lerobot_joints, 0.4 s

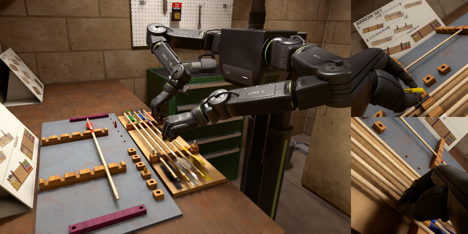R joints 100 27 -121 125 43 -73 112, 451 -57 60, 0 0 -100, 100 0 0, 0, tips 13 37 104, 20 45 105, 5 42 106, -8 34 51, -18 34 46. L joints 84 67 -107 121 17 -30 89, 522 179 96, 27 -34 -90, -92 19 -35, 1, tips 13 -28 104, 14 -47 106, 6 -36 57, -8 -35 52, -17 -33 47. Torso joints 779. Base. Camera 811 831 445, -41 -84 -36, -90 43 1
{"right_j1.pos": 99.9, "right_j2.pos": 27.5, "right_j3.pos": -121.2, "right_j4.pos": 124.5, "right_j5.pos": 43.2, "right_j6.pos": -72.7, "right_j7.pos": 111.8, "right_grip.pos": 0, "right_thumb_x.pos": 13.2, "right_thumb_y.pos": 37.2, "right_thumb_z.pos": 104.1, "right_index_x.pos": 19.6, "right_index_y.pos": 45.0, "right_index_z.pos": 105.0, "right_middle_x.pos": 4.9, "right_middle_y.pos": 42.1, "right_middle_z.pos": 105.9, "right_ring_x.pos": -8.0, "right_ring_y.pos": 34.3, "right_ring_z.pos": 51.1, "right_little_x.pos": -17.5, "right_little_y.pos": 33.8, "right_little_z.pos": 46.4, "left_j1.pos": 83.8, "left_j2.pos": 67.3, "left_j3.pos": -106.8, "left_j4.pos": 121.4, "left_j5.pos": 16.5, "left_j6.pos": -30.0, "left_j7.pos": 89.2, "left_grip.pos": 1, "left_thumb_x.pos": 12.9, "left_thumb_y.pos": -28.5, "left_thumb_z.pos": 104.0, "left_index_x.pos": 13.9, "left_index_y.pos": -47.3, "left_index_z.pos": 105.8, "left_middle_x.pos": 5.5, "left_middle_y.pos": -36.4, "left_middle_z.pos": 57.4, "left_ring_x.pos": -8.1, "left_ring_y.pos": -34.8, "left_ring_z.pos": 51.5, "left_little_x.pos": -17.5, "left_little_y.pos": -33.1, "left_little_z.pos": 46.7, "t1.pos": 779.0, "forward.pos": 0.0, "left.pos": 0.0, "turn_left.pos": 0.0}

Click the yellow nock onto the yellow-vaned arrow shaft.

{"right_j1.pos": 99.8, "right_j2.pos": 27.6, "right_j3.pos": -121.3, "right_j4.pos": 124.5, "right_j5.pos": 43.0, "right_j6.pos": -72.6, "right_j7.pos": 111.7, "right_grip.pos": 1, "right_thumb_x.pos": 13.4, "right_thumb_y.pos": 41.1, "right_thumb_z.pos": 102.8, "right_index_x.pos": 19.9, "right_index_y.pos": 43.8, "right_index_z.pos": 104.7, "right_middle_x.pos": 4.8, "right_middle_y.pos": 39.5, "right_middle_z.pos": 104.7, "right_ring_x.pos": -8.1, "right_ring_y.pos": 34.4, "right_ring_z.pos": 50.9, "right_little_x.pos": -17.8, "right_little_y.pos": 33.8, "right_little_z.pos": 46.9, "left_j1.pos": 80.6, "left_j2.pos": 84.3, "left_j3.pos": -108.9, "left_j4.pos": 115.6, "left_j5.pos": 19.5, "left_j6.pos": 1.5, "left_j7.pos": 93.6, "left_grip.pos": 1, "left_thumb_x.pos": 12.8, "left_thumb_y.pos": -32.3, "left_thumb_z.pos": 102.9, "left_index_x.pos": 14.4, "left_index_y.pos": -43.2, "left_index_z.pos": 104.5, "left_middle_x.pos": 5.5, "left_middle_y.pos": -36.3, "left_middle_z.pos": 57.3, "left_ring_x.pos": -8.2, "left_ring_y.pos": -35.0, "left_ring_z.pos": 51.5, "left_little_x.pos": -17.2, "left_little_y.pos": -33.1, "left_little_z.pos": 46.6, "t1.pos": 779.0, "forward.pos": 0.0, "left.pos": 0.2, "turn_left.pos": 0.0}
